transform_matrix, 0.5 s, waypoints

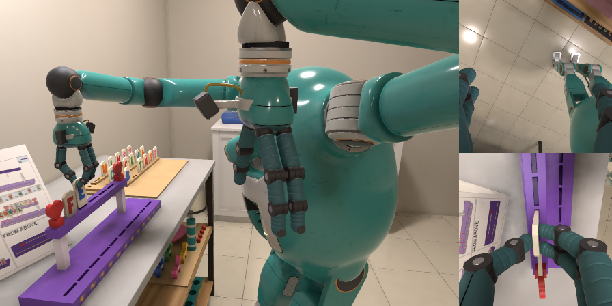R 545 -126 205, -1 0 -100, -88 47 1, 2, tips 0 -9 145, 12 10 147, -12 10 146. L 272 354 325, 0 0 -100, 0 -100 0, 126, tips 0 75 145, 12 -74 147, -12 -74 147. Base. Camera 431 703 488, -31 -91 -27, -95 32 0
right matrix: -0.469 -0.883 -0.008 0.545 -0.883 0.469 -0.003 -0.126 0.007 0.006 -1.000 0.205; gripper: 0.002; thumb: 0.000 -0.009 0.145; index: 0.012 0.010 0.147; middle: -0.012 0.010 0.146
left matrix: 1.000 0.002 0.000 0.272 0.002 -1.000 -0.001 0.354 0.000 0.001 -1.000 0.325; gripper: 0.126; thumb: 0.000 0.075 0.145; index: 0.012 -0.074 0.147; middle: -0.012 -0.074 0.147
base: 0.000 0.000 0.000

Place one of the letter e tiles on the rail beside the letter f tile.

right matrix: -0.469 -0.883 0.018 0.544 -0.883 0.469 -0.017 -0.125 0.007 -0.024 -1.000 0.193; gripper: 0.000; thumb: 0.000 -0.001 0.142; index: 0.012 0.003 0.144; middle: -0.012 0.003 0.144
left matrix: 1.000 0.002 0.001 0.272 0.002 -1.000 0.000 0.354 0.001 0.000 -1.000 0.325
